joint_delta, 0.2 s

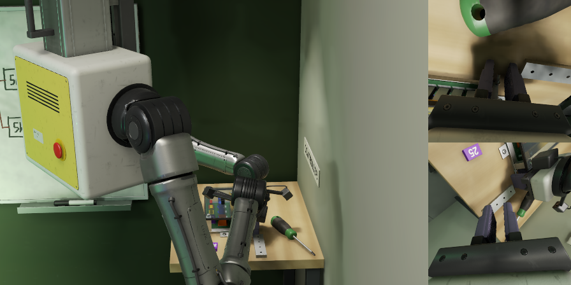R joints -2 26 -26 132 34 -76 92, 362 -107 103, 38 52 -76, 64 45 63, 16. L joints 52 13 -83 84 54 -84 -146, 468 -5 12, 0 0 -100, -59 -81 0, 21. Torso joints 457. Base. Camera -624 -1296 884, 56 75 -34, 80 -61 -2

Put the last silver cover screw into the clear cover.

L500500500500500500500480 B500500500
